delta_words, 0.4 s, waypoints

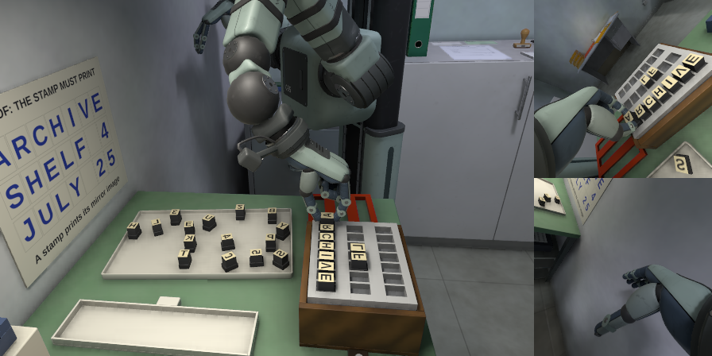R -136 175 1070, 0 100 0, -93 0 -36, 81, tips 13 -10 103, 18 89 104, 3 90 105, -11 90 102. L 73 325 489, 3 100 -2, -99 3 11, 6, tips 13 -27 104, 14 -53 105, 6 -37 53, -8 -36 47. Base. Camera 425, -2 47 88, 100 5 0

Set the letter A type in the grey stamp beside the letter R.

R right 0 L right 1 up 6 close 6t501490497i501510497m500500500r500500500 B500500500
